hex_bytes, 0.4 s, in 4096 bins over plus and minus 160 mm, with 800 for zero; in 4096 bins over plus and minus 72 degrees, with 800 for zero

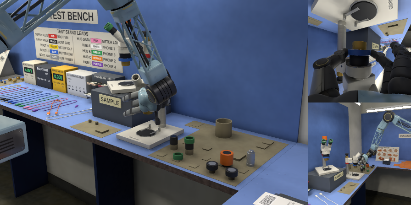R -33 448 1454, -19 46 87, -98 -1 -21, 60, tips 0 -44 176, 30 95 176, 0 40 178, -30 94 176. Base. Camera 599, 0 29 96, 100 2 0

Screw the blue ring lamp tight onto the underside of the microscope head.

7F181C80B9A57EF8DE8CF8007BB80680084B7D38008448038008597D3800800800
